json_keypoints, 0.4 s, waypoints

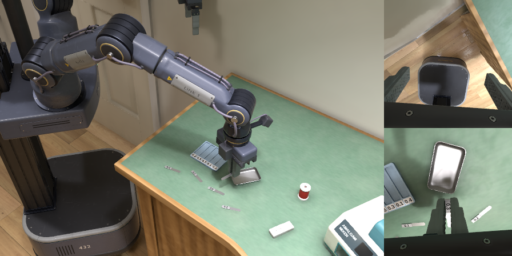R 520 -549 60, 0 1 -100, 36 -93 -1, 7. L 519 -4 208, 0 0 -100, 0 -100 0, 110. Camera 268 -1273 926, 14 72 -68, 98 -20 -2
{"right": {"points": [520.0, -549.8, 180.0, 515.2, -536.6, 60.1, 525.0, -561.7, 60.0]}, "left": {"points": [518.9, -3.8, 328.4, 518.8, -68.6, 208.3, 518.8, 61.4, 208.5]}}

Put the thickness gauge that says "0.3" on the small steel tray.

{"right": {"points": [561.6, -531.2, 170.1, 560.3, -521.1, 50.1, 562.8, -540.9, 50.1]}, "left": {"points": [518.7, -3.6, 328.4, 518.7, -68.5, 208.3, 518.7, 61.5, 208.4]}}
